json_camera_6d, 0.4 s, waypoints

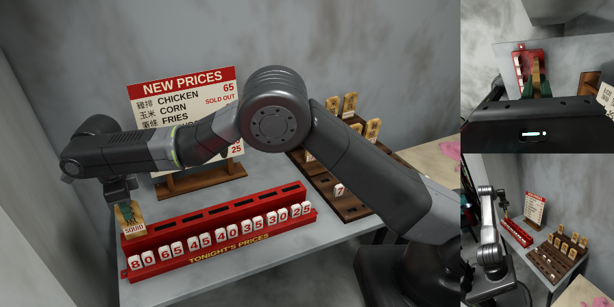R -253 145 739, 6 79 61, -33 -56 76, 11. Base. Camera 685, -5 -79 -61
{"arm": {"position": [-0.253, 0.145, 0.739], "rotation": [-0.942, 0.244, -0.233, -0.332, -0.558, 0.760], "gripper": 0.011}, "base": [0.000, 0.000, 0.000]}

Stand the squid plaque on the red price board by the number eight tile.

{"arm": {"position": [-0.252, 0.153, 0.746], "rotation": [-0.942, 0.243, -0.233, -0.332, -0.557, 0.761], "gripper": 0.000}, "base": [0.000, 0.000, 0.000]}
